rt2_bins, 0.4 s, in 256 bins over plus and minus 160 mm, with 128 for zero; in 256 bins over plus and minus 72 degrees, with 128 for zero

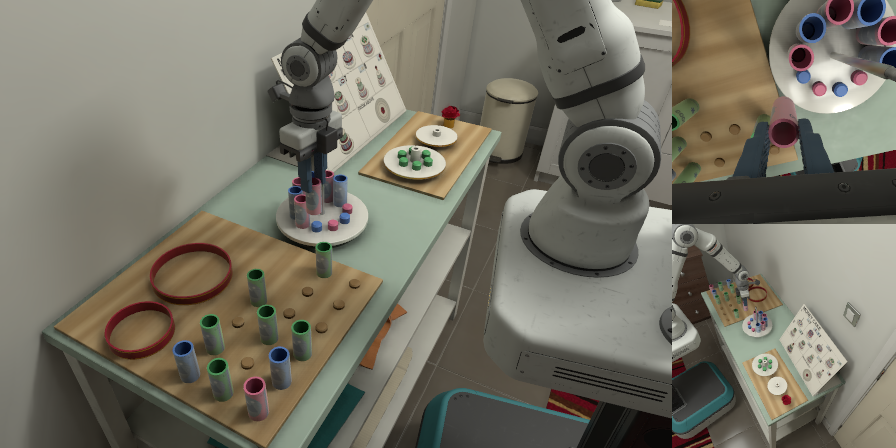R 527 -51 920, 0 1 -100, -36 -93 0, 26. Base. Camera 237 690 1447, 25 -75 -62, -95 -32 0

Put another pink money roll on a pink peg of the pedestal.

0 111 61 126 128 128 128 198 128 128 128
